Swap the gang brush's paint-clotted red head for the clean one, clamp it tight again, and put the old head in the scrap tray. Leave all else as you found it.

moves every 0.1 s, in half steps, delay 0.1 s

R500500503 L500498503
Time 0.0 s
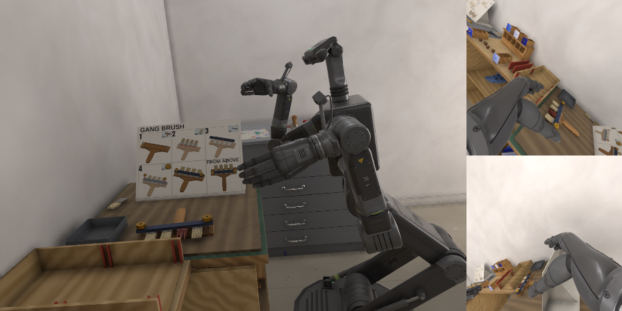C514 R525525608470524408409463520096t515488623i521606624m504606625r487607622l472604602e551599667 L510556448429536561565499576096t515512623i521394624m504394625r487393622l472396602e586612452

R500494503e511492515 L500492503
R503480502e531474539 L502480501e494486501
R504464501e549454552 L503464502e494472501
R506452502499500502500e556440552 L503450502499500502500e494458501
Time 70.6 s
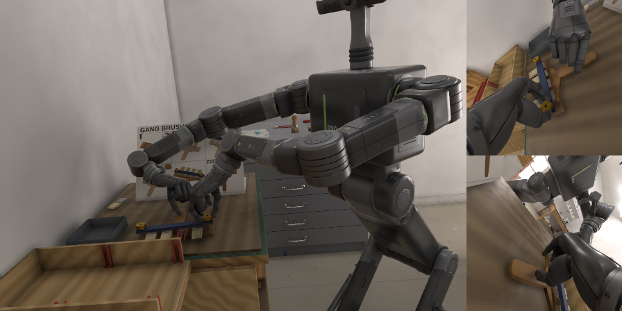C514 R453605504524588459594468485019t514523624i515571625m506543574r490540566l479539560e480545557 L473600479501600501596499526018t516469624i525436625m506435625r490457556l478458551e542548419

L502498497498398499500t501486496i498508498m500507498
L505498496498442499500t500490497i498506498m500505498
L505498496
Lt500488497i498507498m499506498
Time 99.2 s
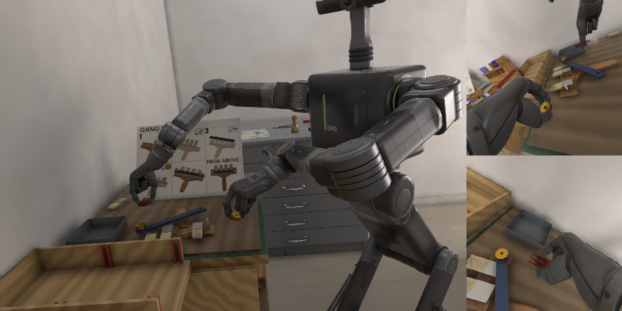C514 R420594503499598479400501508013t516528624i516566625m507545563r490542556l478542551e485522576 L494597469463593507587532538017t515470624i524440625m506436626r490457556l478458551e554549399

R430528571502508501500
R444530558500506500500
R465532536499504502500
R482532519
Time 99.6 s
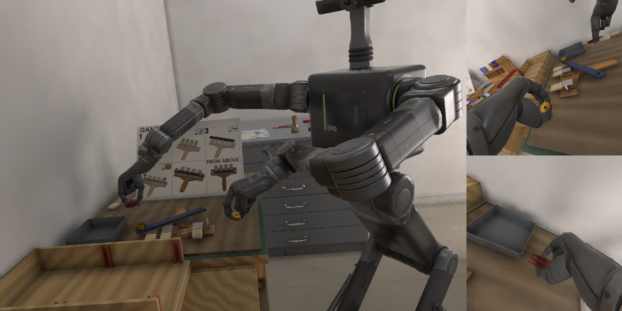C514 R406600517498598480401500512013t516528624i516566625m507545563r490543556l478542551e485526576 L494597469463593507587532538017t515470624i524440625m506436626r490457556l478458551e554549399

R494530508
R500526503
R503522500
R503516500e495500489
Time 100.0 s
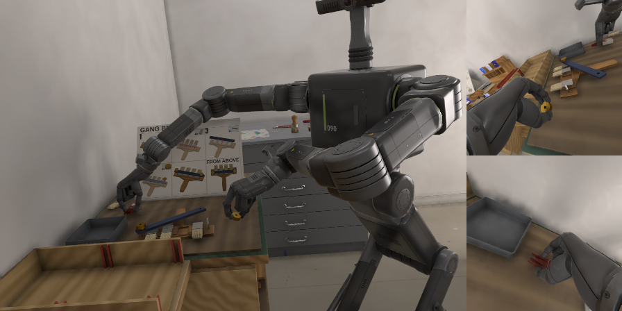C514 R403607520497598479401500513013t516528624i516566625m507545563r490543556l478542551e484529575 L494597469463593507587532538017t515470624i524440625m506436626r490457556l478458551e554549399

R501510498e495498489
Re496500492
hold
hold
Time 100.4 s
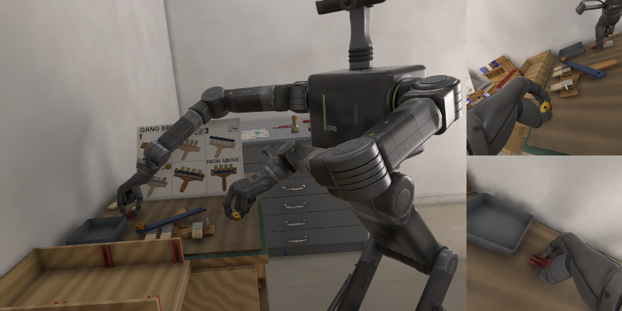C514 R403610520497598479401500513013t516528624i516566625m507545563r490543556l478542551e484529574 L494597469463593507587532538017t515470624i524440625m506436626r490457556l478458551e554549399

R504498501
hold
Rt501510497i501490497
Rt500503499i500496499
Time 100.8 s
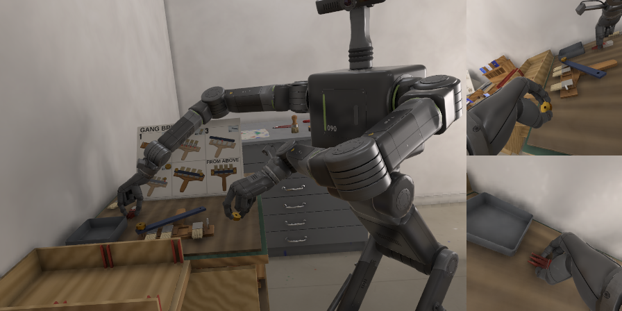C514 R403610520497598479401500513013t516528624i516566625m507545563r490543556l478542551e484529574 L494597469463593507587532538017t515470624i524440625m506436626r490457556l478458551e554549399

Rt500499500i500501500
Rt500499500i500501500
Rt500498500i500502500
Rt500498500i500502500
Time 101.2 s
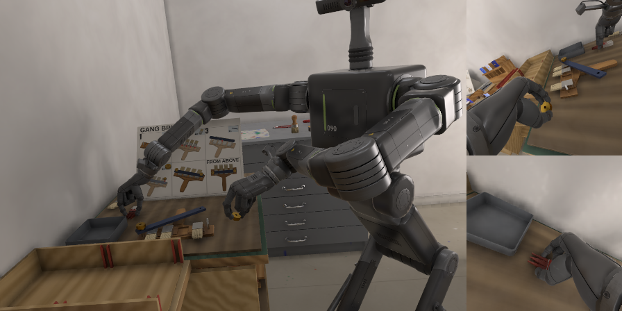C514 R403610520497598479401500513015t516526624i515568625m507545563r490543556l478542551e484529574 L494597469463593507587532538017t515470624i524440625m506436626r490457556l478458551e554549399

Rt500494500i500505500m500499502r500499501l500499501
Rt500493500i500506500m500499505r500497503
Ri500505500m500498507r500498506l501498505
Rm500499507l501499504
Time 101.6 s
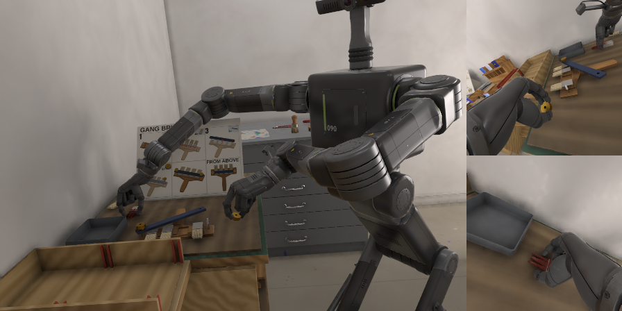C514 R403610520497598479401500513024t516520624i515573625m507544567r490540558l478541552e484529574 L494597469463593507587532538017t515470624i524440625m506436626r490457556l478458551e554549399

Rm500500506r500500503
R503490500r500500502l500500502
R503482500r500500502
R502468501500502500500r500500502l500500502
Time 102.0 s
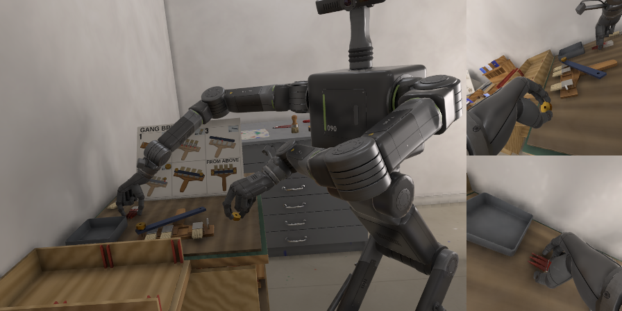C514 R403609520497598479401500513026t515518624i515575625m507543574r490540563l478540556e484529574 L494597469463593507587532538017t515470624i524440625m506436626r490457556l478458551e554549399

R498456506r500500502l500500502
R481442523500506500500r500500502
R465434546500510500500l500500502
R449438565500514500500
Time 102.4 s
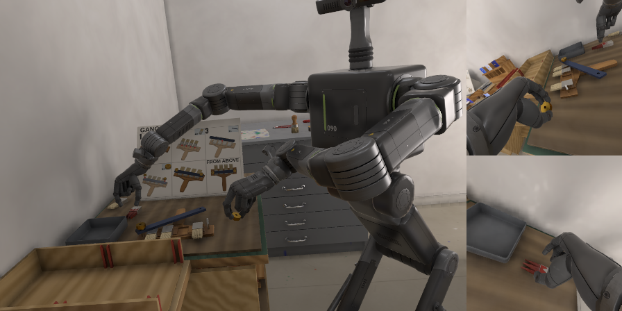C514 R400600523496598479401500517026t516518624i515575625m507543574r490540565l478540558e485526576 L494597469463593507587532538017t515470624i524440625m506436626r490457556l478458551e554549399

R443452577500516500500l501500501
R438476581500518500500
R438500581502518501500e488514469
R452522561502514501500
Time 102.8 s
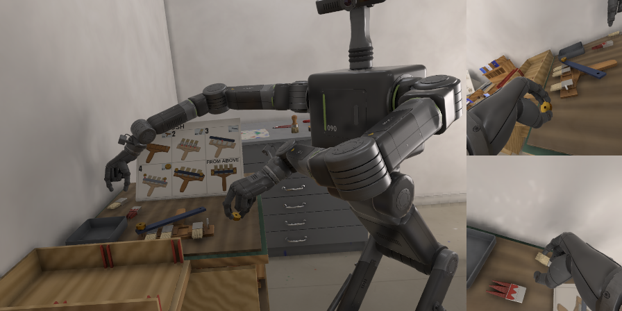C514 R388593539494598480404500528026t516518624i515575625m507544574r490540566l479540560e485526576 L494597469463593507587532538017t515470624i524440625m506436626r490457556l478458551e554549399

R472532536502508501500
R490530515
R499516504499502502500
R503504500
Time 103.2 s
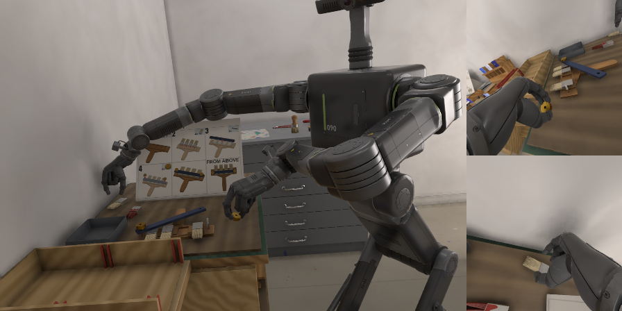C514 R382599546494598480405500533026t516518624i515575625m507544574r490540566l479540560e482531570 L494597469463593507587531538017t515470624i524440625m506436626r490457556l478458551e554549399

Li498506498
R503498500502500501500
hold
hold
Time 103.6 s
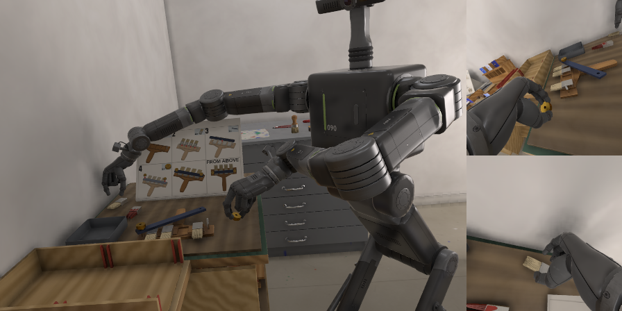C514 R382600547493598480406500533026t516518624i515575625m507544574r490540566l479540560e482531570 L494597469463593507587532538017t515470624i524440625m506436626r490457556l478458551e554549399

R502504497t500502500i500498500
R501514498t500507499i500493499m500500499r500500499l500500499
R498526499500498500500t500502500i500498500m499500500r500500501l500499500
R497532498i500501500
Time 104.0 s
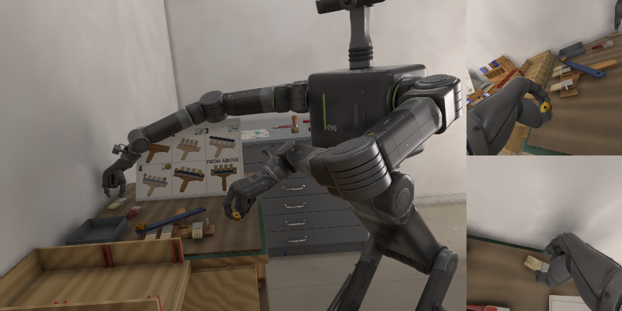C514 R382602546493598480406500533020t516522624i515571625m507544573r490540565l479540559e482532569 L494597469463593507587532538017t515470624i524440625m506436626r490457556l478458551e554549399

R500534497m500500501r500500501
R501526498
R504516498500500500500
R504506498
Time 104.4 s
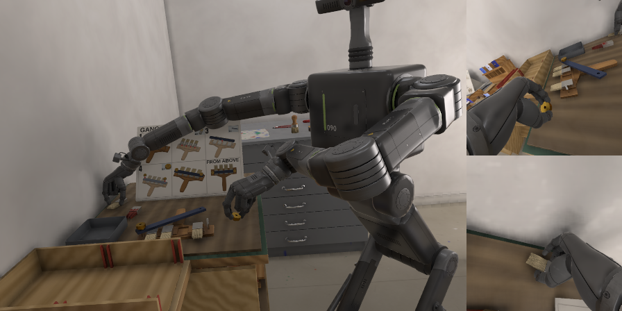C514 R381609546493598480405500532023t515520624i515573625m506543574r490540567l479539560e481537565 L494597469463593507587531538017t515470624i524440625m506436626r490457556l478458551e554549399

R504500501
R504498501
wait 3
Rt500505500i500496500
hold
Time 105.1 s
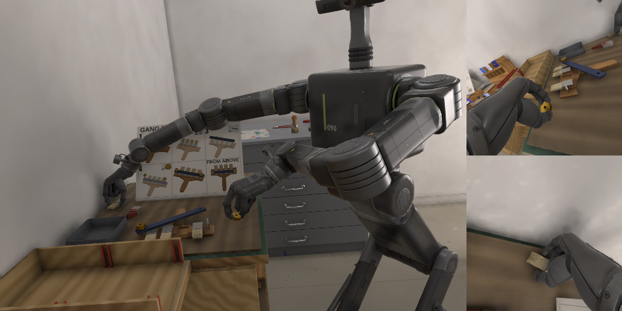C514 R381610546493598480405500532023t515520624i515573625m506543574r490540567l479539560e481538564 L494597469463593507587532538017t515470624i524440625m506436626r490457556l478458551e554549399

Ri500496500
Rt499504500i499496500
Ri499496500
Rt500504500i500496500
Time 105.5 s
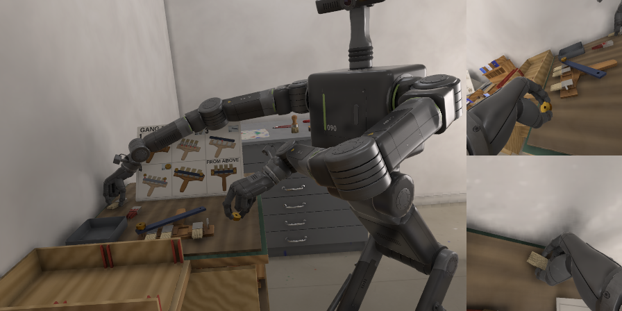C514 R381610546493598480405500532015t515526624i515569625m506543574r490540567l479539560e481538564 L494597469463593507587532538017t515470624i524440625m506436626r490457556l478458551e554549399

Rt500501500i500498500
Rt501507498i501493498m500500498r500501498l500501499
Rt501512496i502487496m500500497r500500497l501500497
Rt501513496i502486496m500500497r500500497l501500497
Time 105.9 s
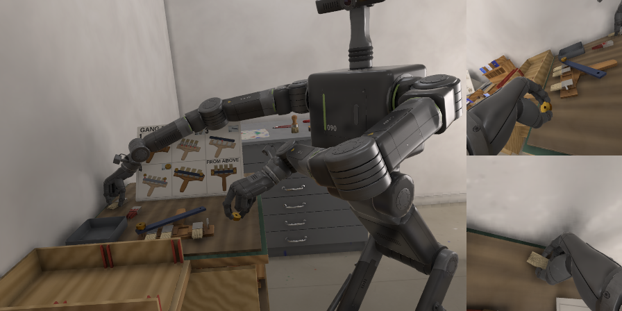C514 R381610546493598480405500532013t515527624i515567625m507543574r490540566l479539559e481538564 L494597469463593507587532538017t515470624i524440625m506436626r490457556l478458551e554549399

R503492500t501514497m500500497r500500497l501500497
R504488498m500500497r500500497l501500497
R504476498m500500497r500500497
R506464499m500500497r500500497l500500498
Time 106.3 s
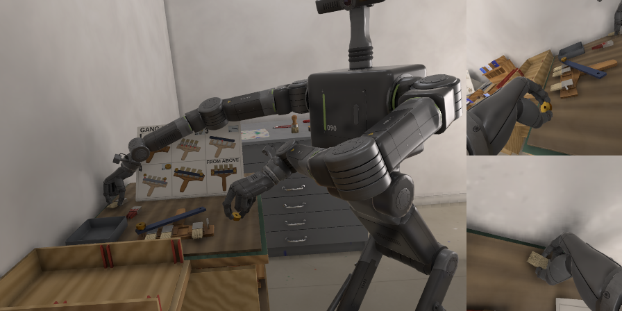C514 R381609546493598480405500532012t515528624i515566625m507544570r490540562l479539556e481538564 L494597469463593507587532538017t515470624i524440625m506436626r490457556l478458551e554549399

R513454492500498500500
R526448477501496498500m500500497r500501497l500501498e506458529
R543452457500494497500e510454534
R562464436500492497500m500500497e513458536
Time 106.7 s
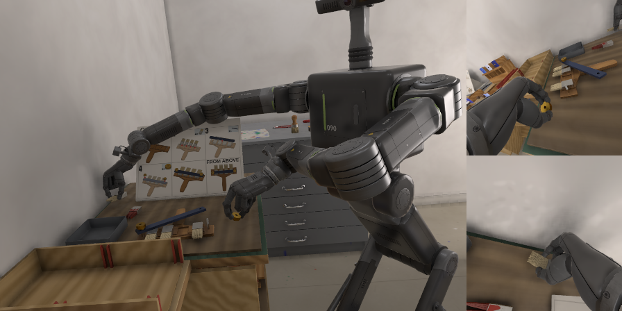C514 R383601544494598481405500531012t515528624i515566625m507544566r490540559l479539553e482532569 L494597469463593507587532538017t515470624i524440625m506436626r490457556l478458551e554549399

R575474426501490496500m500501498r499501499l500501499e514466532
R577480422501490496500e511474523
R574482423499490494500e508478516
R576482421499488494500m500501499r500501499l500501499
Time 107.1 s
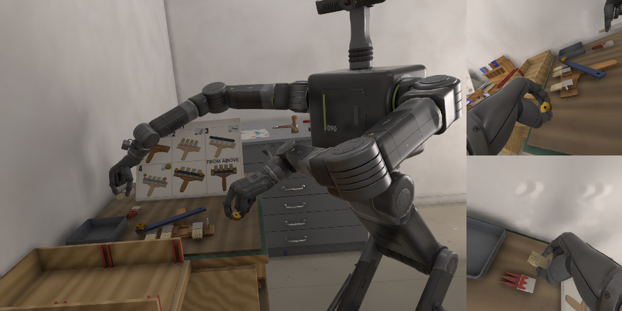C514 R396596530497598481403502525012t515528624i515566625m507544563r490541557l479541552e485524576 L494597469463593507587532538017t515470624i524440625m506436626r490457556l478458551e554549399

R576482421499488494500
R577482422499488494500
R577486422499488494500
R578488421499488494500e494488484
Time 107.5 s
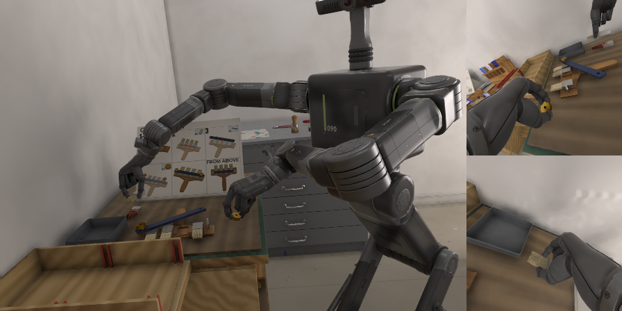C514 R411593514502598480402506517013t515528624i515566625m507545562r490542556l478542551e485521577 L494597469463593507587532538017t515470624i524440625m506436626r490457556l478458551e554549399

R576492421498490496500e492486477
R577494420498490496500e489488470
R577500422499490494500e489492467
R577502422499488494500e488494465
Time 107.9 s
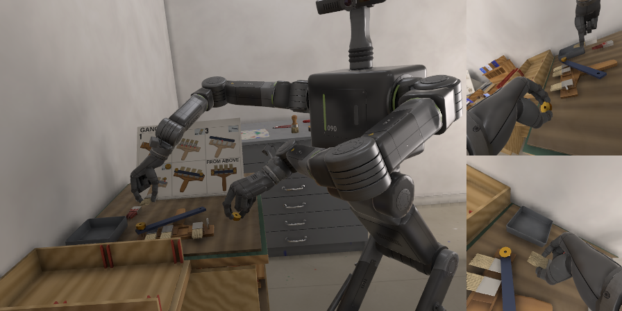C514 R427591498506598479401509510013t515528624i515566625m507545562r490542556l478542551e484519573 L494597469463593507587531538017t515470624i524440625m506436626r490457556l478458551e554549399

R576506424499488494500e488498462
R576506421498488496500e486500454 Lt500482494
R574508423498490496500e487500449
R573508424498490496500e488500447
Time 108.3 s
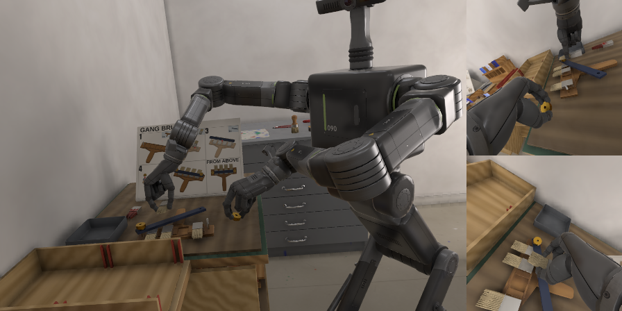C514 R442593482511597479401512502013t515528624i515566625m507545562r490542556l478542551e481518564 L494597469463593507587532538017t515470624i524440625m506436626r490457556l478458551e554549399

R561516438500492497500e489508453
R538528463498494499500e492516467
R519532484e496516485
R507526497e497512493
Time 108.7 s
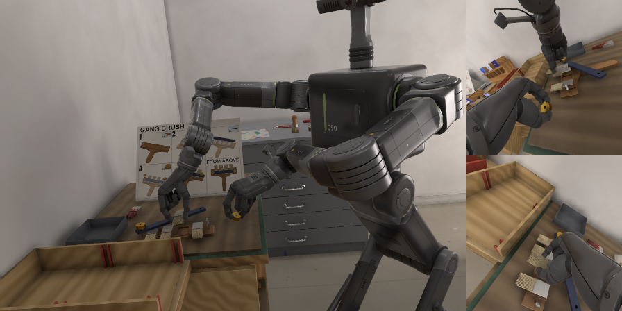C514 R454597469514597479401514496013t515528624i515566625m507545562r490542556l478542551e479520555 L494597468463593507587532538017t514470624i524440625m506436626r490457556l478458551e554549399

R503510500
hold
hold
R503498500
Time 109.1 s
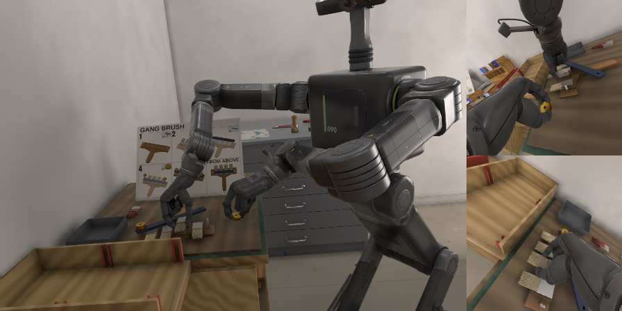C514 R454601469515597479401514496013t515528624i515566625m507545562r490542556l478542551e479521554 L494597469463593507587532538017t514470624i524440625m506436626r490457556l478458551e553549399

hold
hold
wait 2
R500498500
hold
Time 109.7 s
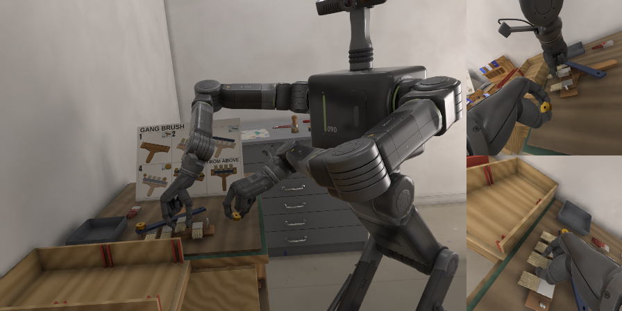C514 R454601469515597479401514495013t515528624i515566625m507545562r490542556l478542551e479521554 L494597469463593507587532538017t514470624i524440625m506436626r490457556l478458551e553549399

hold
R503496500
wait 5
R502504501
R503512502 Lt502483495m500511495
R503516502500502500500
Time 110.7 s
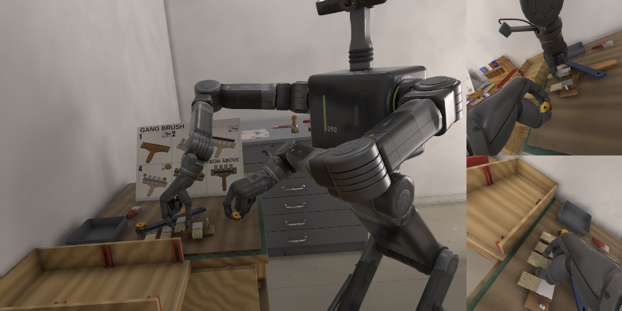C514 R454601469515597479401514495013t515528624i515566625m507545562r490542556l478542551e479521554 L494597469463593507587532538017t514470624i524440625m506436626r490457556l478458551e553549399

R504516501
R502512501
R499508502
R498504503
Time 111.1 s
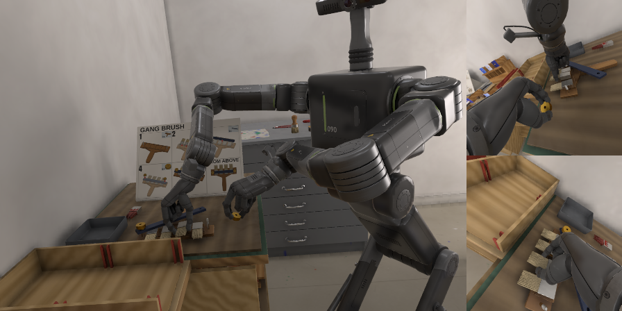C514 R454605469515597478401514496013t515528624i515566625m507545562r490542556l478542551e478524553 L494597469463593507587532538017t515470624i524440625m507436626r490457556l478458551e553549399

R498500506500500503500
R498498506
R499498504501500506500
R502502501504500512500
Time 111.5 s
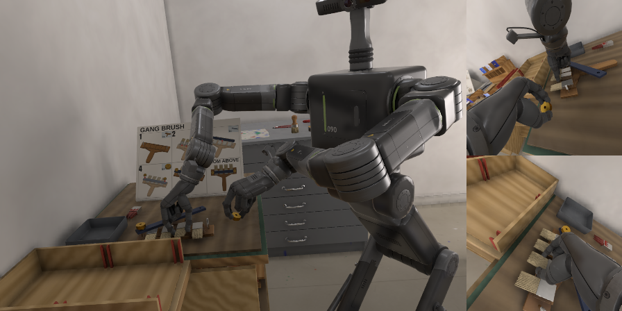C514 R453605470514597479401513496013t515528624i515566625m507545562r490542556l478542551e478524554 L494597469463593507587532538017t515470624i524440625m507436626r490457556l478458551e553549399

R506504499506500516500
R507504497506500516500
R506504499505500511500
R506504499503500507500
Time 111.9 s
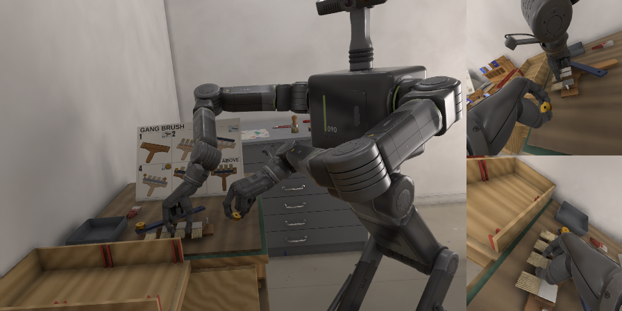C514 R453606470504598482400504496013t515528624i515566625m507545562r490542556l478542551e478525552 L494597469463593507587532538017t515470624i524440625m507436626r490457556l478458551e553549399

hold
R503500500500500503500
hold
hold
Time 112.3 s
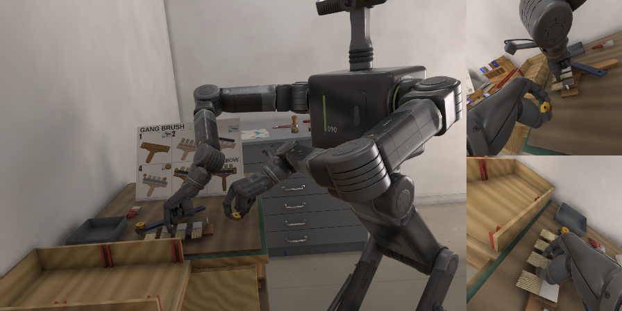C514 R453607471501598483400501496013t515528624i515566625m507545562r490542556l478542551e478526551 L494597469463593507587532538017t515470624i524440625m507436626r490457556l478458551e553549399

Rt501510497i501490498r500501500
Rt500504499i500497499
Rt500499500i500501500r500499500
Rt500499500i500501500r500499500
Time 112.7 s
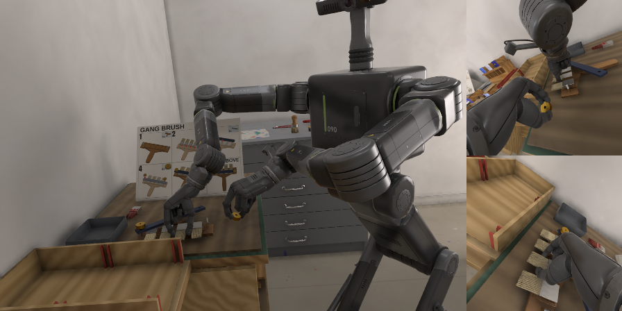C514 R453608471501599483400500496014t515527624i515567625m507545562r490543556l478542551e478526551 L494597469463593507587532538017t515470624i524440625m507436626r490457556l478458551e553549399

Rt500498500i500501500
Ri500502500
R503496500t500499500
R503492500t500499500
R503484500i500502500
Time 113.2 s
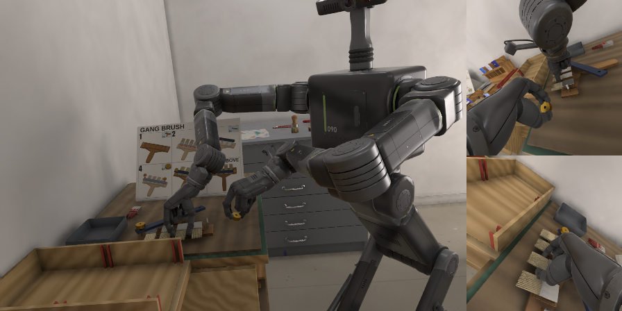C514 R453607471501599483400500496016t515525624i515568625m507545562r490542556l478542551e478526551 L494597469463593507587532538017t515470624i524440625m507436626r490457556l478458551e553549399

R503470500
R504458501500498500500t500499500i500499500m500499505r500499502l500499501e503474510
R505452506502488501500i500499500m500498507r500499506l501498505e505468521
R506452512504476501500m500498507l500499504e508468533
